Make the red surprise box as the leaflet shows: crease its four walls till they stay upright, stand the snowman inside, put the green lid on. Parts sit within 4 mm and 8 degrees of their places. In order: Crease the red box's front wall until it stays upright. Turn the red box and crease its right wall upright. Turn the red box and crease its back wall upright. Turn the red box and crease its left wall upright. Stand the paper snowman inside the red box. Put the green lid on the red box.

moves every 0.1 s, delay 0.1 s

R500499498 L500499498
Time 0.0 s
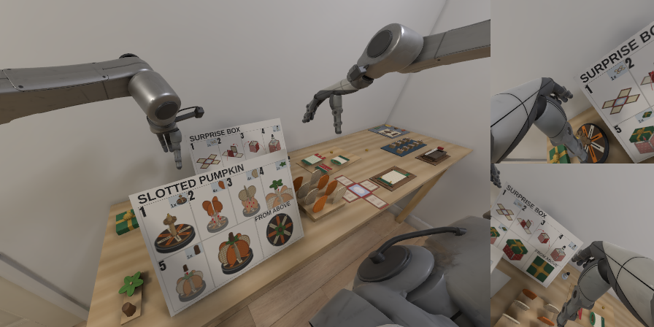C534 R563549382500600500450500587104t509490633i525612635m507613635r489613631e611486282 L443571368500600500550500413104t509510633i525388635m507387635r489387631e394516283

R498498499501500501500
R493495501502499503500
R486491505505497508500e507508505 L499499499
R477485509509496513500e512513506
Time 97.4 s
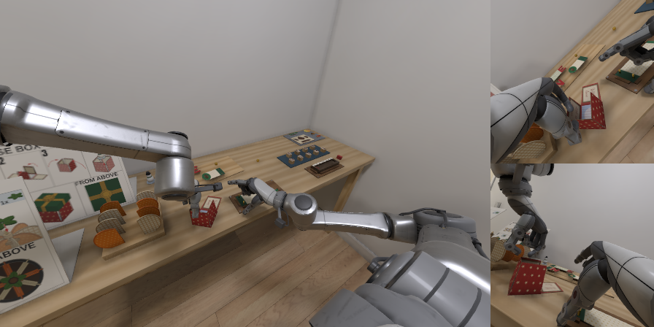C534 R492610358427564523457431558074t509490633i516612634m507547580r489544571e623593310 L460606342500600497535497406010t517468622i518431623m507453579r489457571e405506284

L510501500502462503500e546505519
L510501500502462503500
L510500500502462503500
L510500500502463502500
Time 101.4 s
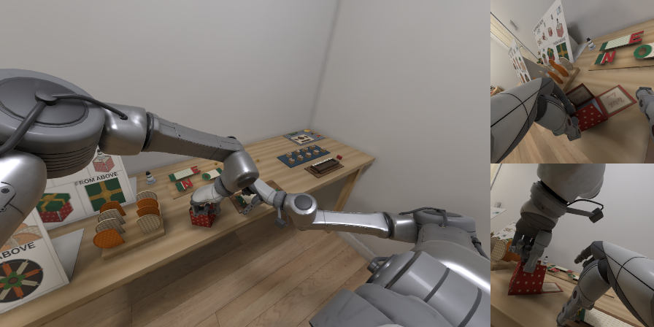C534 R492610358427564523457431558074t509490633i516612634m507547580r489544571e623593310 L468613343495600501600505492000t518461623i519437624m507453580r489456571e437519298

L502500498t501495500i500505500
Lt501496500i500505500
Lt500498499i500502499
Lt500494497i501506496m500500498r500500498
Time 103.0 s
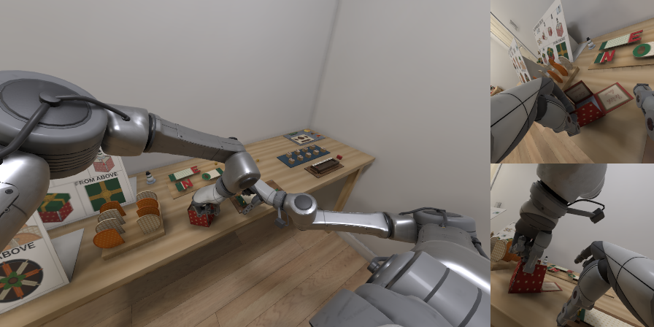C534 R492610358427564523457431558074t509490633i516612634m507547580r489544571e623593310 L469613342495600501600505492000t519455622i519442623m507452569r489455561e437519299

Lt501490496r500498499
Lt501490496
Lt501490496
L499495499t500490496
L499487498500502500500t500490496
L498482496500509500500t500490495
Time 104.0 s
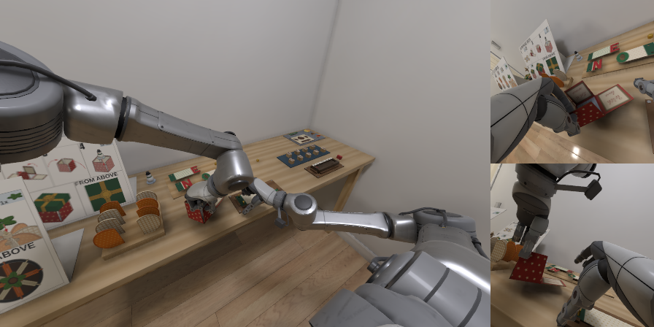C534 R492610358427564523457431558074t509490633i516612634m507547580r489544571e623593310 L466606340494600502591506460000t519455621i520442623m507452568r489453560e432510295

L487497493501541501500t500490496e468481482
R500499495500501500500 L486499495501541501500t500490496
R500500486500504500500 L486499496502540501500t500490496
R496502478500505500500 L486500498502540500500t500490496
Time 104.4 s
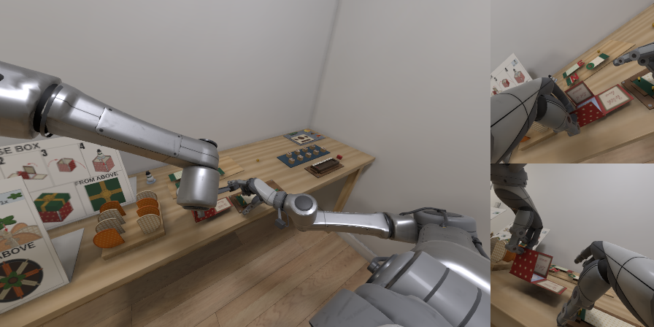C534 R492610357427564524458431559074t509490633i516612634m507547580r489544571e623592310 L461605339495600507552508415000t519455622i520442623m507452568r489453560e418501287

R490504472500504500500 L486500500503541500500t500490495
R487505472e491511505 L487500501503536499500t500490495e459502478
R488505477 L489501501503528499500t500490496e470502483
R492503484 L493500501503518499500t500490496
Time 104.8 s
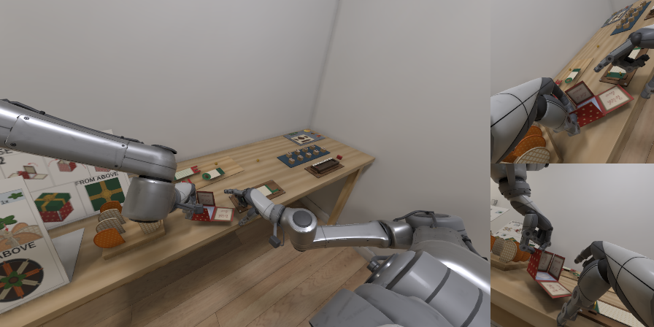C534 R489612346428564527461431561074t509490633i516612634m507547580r489544571e622596311 L456605339500599512499512401000t519455621i520442623m507452568r489453560e400501278

L497500500501508499500t500490496
Lt500490496
R500499499 Lt500490496
Lt500490496
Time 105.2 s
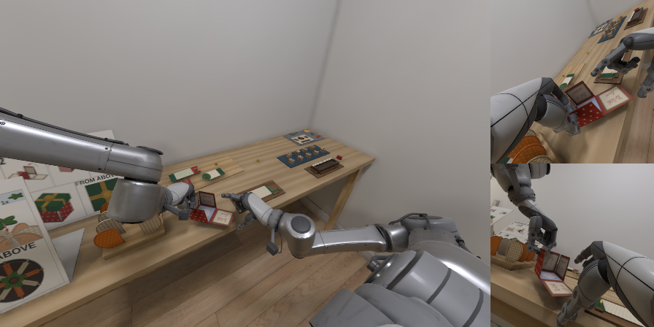C534 R487613344428564527461431561074t509490633i516612634m507547580r489544571e620598311 L455606340503599513487513402000t519455622i520442623m507452568r489453560e395501275

Lt500490495
Lt500490495
Lt500490496
Lt500490496
Lt500490496
Lt500490496
Lt500490496
Lt500490496
Lt500490495
Lt500490495
Lt500490496
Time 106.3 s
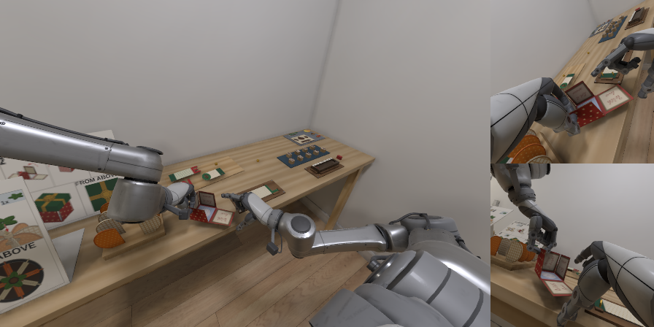C534 R487613344428564527461431561074t509490633i516612634m507547580r489544571e620598311 L455606340503599513488513402000t519455622i520442623m507452568r489453560e395501274

Lt500490496
Lt500490496
Lt500490496
Lt500490496
Lt500490496
Lt500490495
Lt500490495
Lt500490496
Lt500490496
R497500499 Lt500490496
R491500499501501499500 Lt500490496
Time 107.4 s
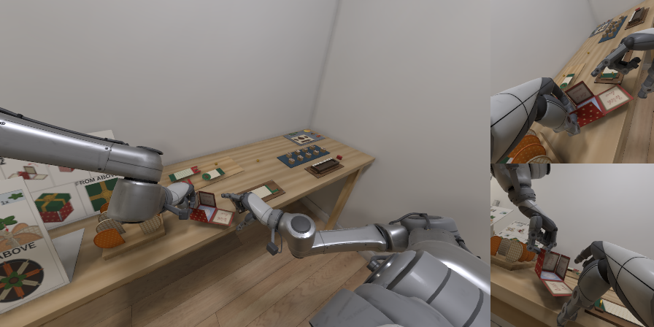C534 R487613344428564527461431561074t509490633i516612634m507547580r489544571e620598311 L455606340503599513488513402000t519455622i520442623m507452568r489453560e395501275

R486500500 Lt500490496
R483499501500501500500 L499500499t500489496
R486499502 L499502499t500489495
R493499502 L500507499t500490495
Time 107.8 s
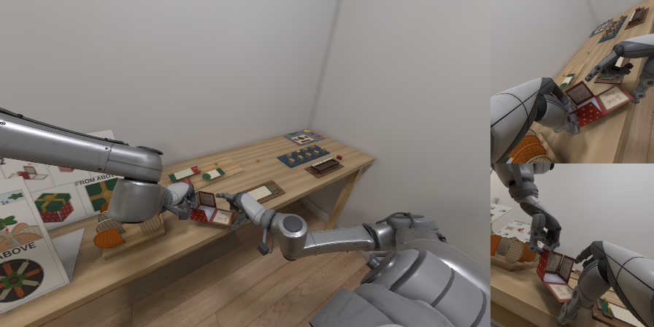C534 R481613345429564528462431561074t509490633i516612634m507547580r489544571e615602315 L455606340503599513488513402000t519455622i519442623m507452568r489453560e395501275

R498499503 L500511499t500490495
R499498503 L500513499t500490496
R498496503 L500512499t500490496i502509496
R497494503 L500510499500500500500t500490496
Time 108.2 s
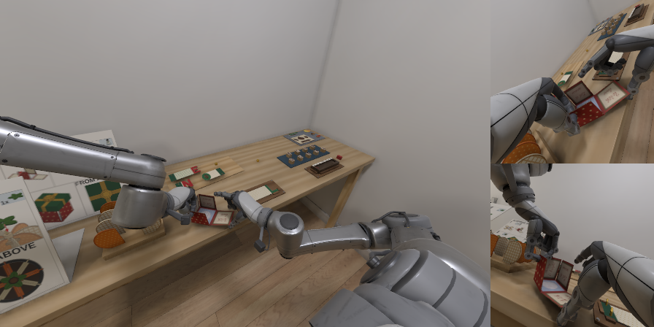C534 R480613346429565528462431561074t509490633i516612634m507547580r489544571e613603316 L455611340503599513488513402000t519455622i520442623m507452568r489453560e394505277

R495491503 L500507499499500501500t500490495
R492487503 L499504499499500501500t499490495
R489484504e488492519 Lt499490495
R486483505 Lt499490496
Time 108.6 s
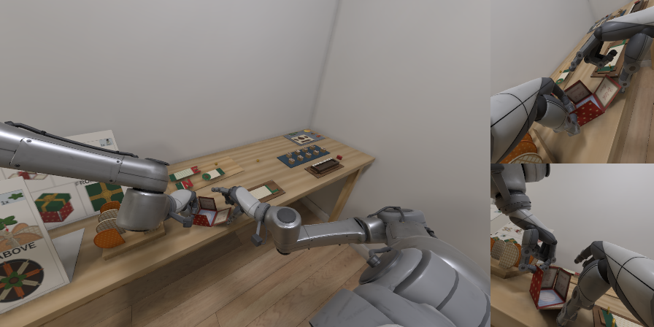C534 R478609348429565528462431561074t509490633i516612634m507547580r489544571e611602320 L455614340502599512488512401000t519455621i520442623m507452568r489453560e394508278

R484486506 Lt500490496
R482490506 L500500499t500490496
R481495507 Lt500490496
R478501508 Lt500490496
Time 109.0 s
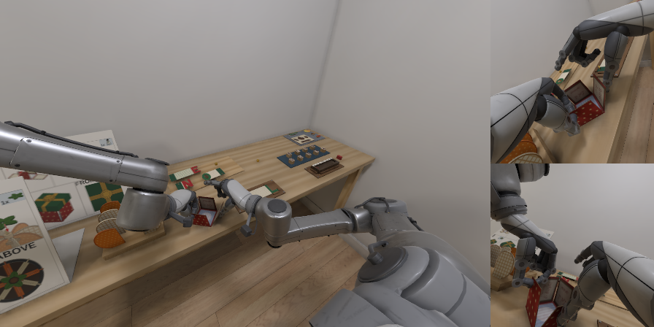C534 R471604351429565528461431561074t509490633i516612634m507547580r489544571e604600328 L455614340502599512488512401000t519455621i520442623m507452568r489453560e394507278

R476506508 Lt500490496
R475510506e475513509 Lt500490495
R478512505 Lt500490495
R482513504 Lt500490496
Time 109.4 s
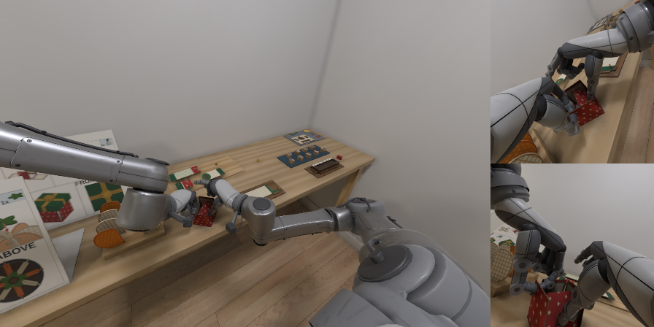C534 R461607355429565528461431561074t509490633i516612634m507547580r489544571e594605332 L455614340502599512488512401000t519455621i520442623m507452568r489453560e395507278

R488511502 Lt500490496
R494505500 Lt500490496
Lt500490496
Lt500490496
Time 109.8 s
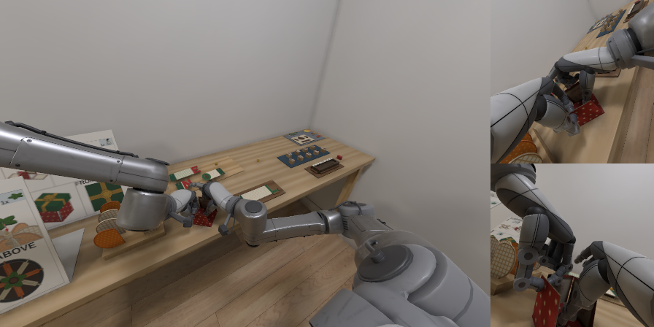C534 R457611356429565528461431561074t509490633i516612634m507547580r489544571e589609332 L455614340502599512488512401000t519455622i520442623m507452568r489453560e395507278

Lt500490496
Lt500490496
Lt500490496
Lt500490495
Lt500490495
Lt500490496
Lt500490496
Lt500490496
Lt500490496
Lt500490496
Lt500490496
Lt500490496
Rt500499500 Lt500490496
Lt500490496
Lt500490495
Lt500490495
Lt500490496
Lt500490496
Lt500490496
Lt500490496
Lt500490496
Rt500501500 Lt500490496
Lt500490496
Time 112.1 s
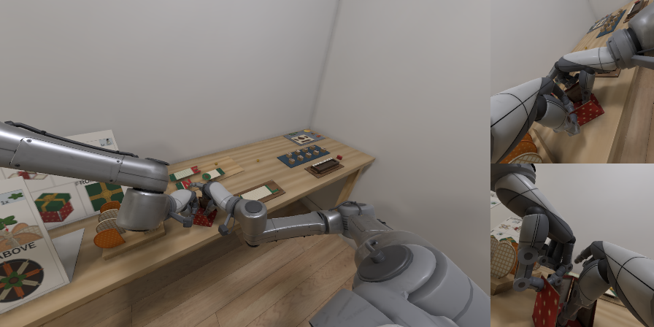C534 R457611356429565528462431561074t509489633i516612634m507547580r489544571e589609332 L455614340502599512488512401000t519455622i520442623m507452568r489453560e395507278

Lt500490496
Lt501490496
Lt501490496
Lt501490496i501510495
Lt501490496
Lt501490495
Lt501490495
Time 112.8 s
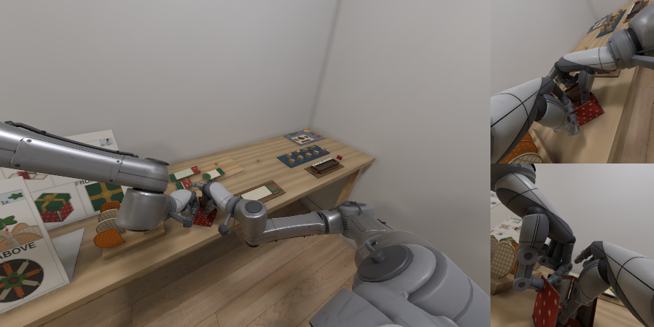C534 R457611356429565528462431561073t509490633i516612634m507547580r489544571e589609332 L455614340502599512488512401000t519455622i520442623m507452568r489453560e395507278

Lt501490495
R501498499500499500500t500499500 Lt501490496
R508491498500497500500 Lt501490496
R516485498500496500500 Lt501490496
R524485497500497500500 Lt501490495
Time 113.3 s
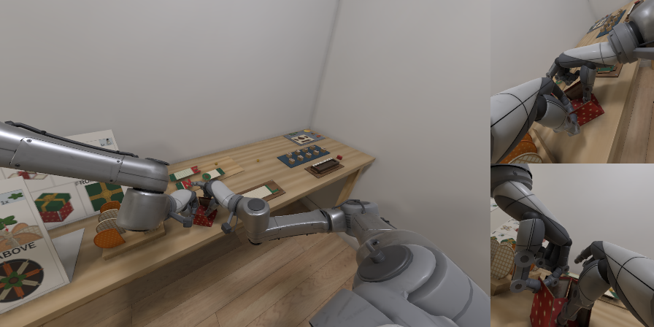C534 R459609356428565526460431560074t509490633i516612634m507547580r489544571e591607332 L455614340502599512488512401000t519455622i520442623m507452568r489453560e395507278

R531489497e534479491 Lt501490495
R539497499e541480481 Lt501490496
R545504502e545484470 L500500499499500500500t501490496
R549508504e545488461 L500500502494500501500t501490496
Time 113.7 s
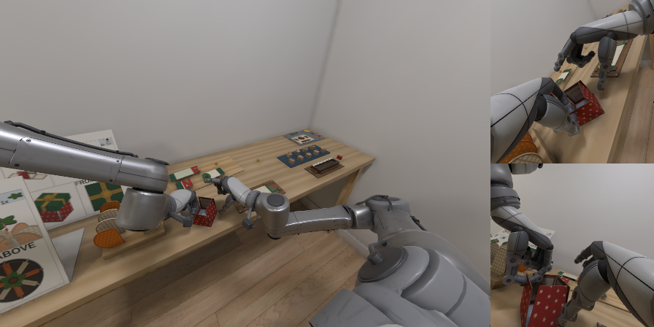C534 R474606355428565525459431560074t509489633i516612634m507547580r489544571e605598328 L455614340502599512488512401000t519455621i520442623m507452568r489453560e395507278

R547509504e540492459 L501500505490500502500t501490496
R537508503e529497465 L501500506489500502500t501490496
R525505502e517502474 L501499505491500502500t501490496
R511502501e508503486 L500499503495500501500t501490496
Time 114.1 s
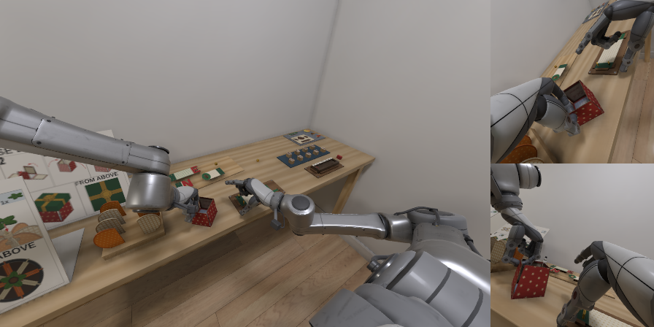C534 R491609357428565525459431559074t509489633i516612634m507547580r489544571e621594312 L455613342499600499488498401000t519455622i520442623m507452568r489453560e402502280

R503500499e502501496 Lt501490496
L499500499t501489495e504500502
Lt501489495
Lt501490495
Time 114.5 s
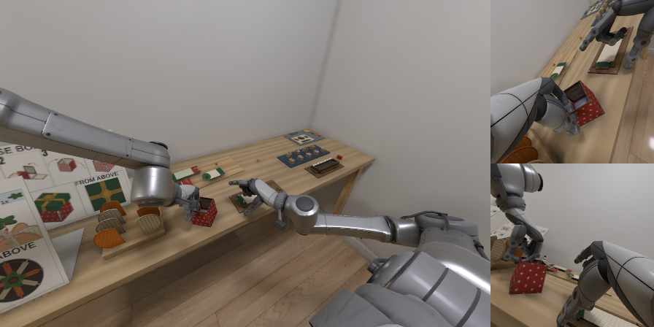C534 R493610357428565525459431560074t509489633i516612634m507547580r489544571e624594308 L456613342499600496488496401000t519455622i520442623m507452568r489453560e406500280

Lt501490495
Lt501490496
R498499499 Lt501489496
Lt501489496
R499498499 Lt501489495
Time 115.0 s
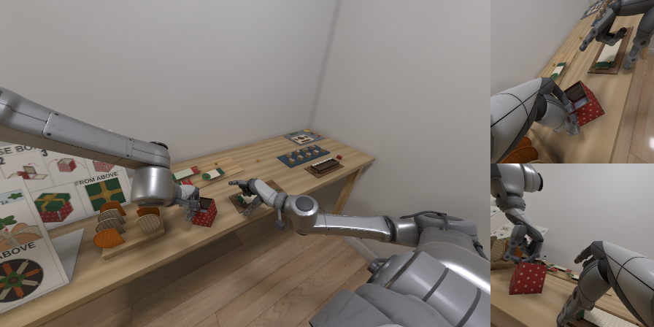C534 R493610357428565525459431560074t509489633i516612634m507547580r489544571e624594308 L455613342499600496488496401000t519455622i520442623m507452568r489453560e406500281

Lt501490495
Lt501490495
Lt500490495
Lt500489496
Lt500489496
Lt500489496
Lt500489495
Lt500490495
Lt500490495
Lt500490495
Lt500489496
Lt500489496
Lt500489496
Lt500489495
Lt500490495
Lt500490495
Lt500489495
Lt500489496
Lt500489496
Lt500489496
Lt500490495
Lt500490495
Lt500490495
Lt500489496
Lt500489496
Lt500489496
Lt500489495
Lt500490495
Lt500490495
Lt500490495
Lt500489496
Lt500489496
Lt500489496
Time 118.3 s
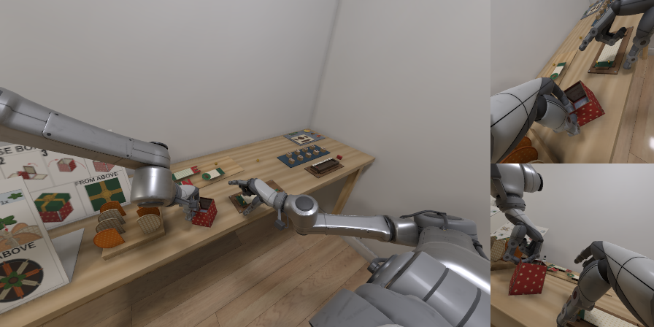C534 R493610357428565525459431560074t509489633i516612634m507547580r489544571e624594309 L455613342499600496488496401000t519455622i520442623m507452568r489453560e406500280

Lt500489495
Lt500490495
Lt500490495
Lt500489495
Lt500489496
Lt500489496
Lt500489495
Lt500489495
Lt500490495
Lt500490495
Lt500490495
Lt500489496
Lt500489496
Lt500489496
Lt500489495
Lt500489495
Lt500489495
Lt500489495
Lt500489495
Lt500489495
Lt500489495
Lt500489495
Lt500489495
Lt500489495
Lt500489495
Lt500489495
Lt500489495
Lt500489495
Lt500489495
Lt500490495
Lt500490495
Lt500489495
R499496500500499499500 Lt500493497i501506497
R498485502499499498500 Lt500498499i500502499
R495472505498498495500 L501499499t500501500i500499500
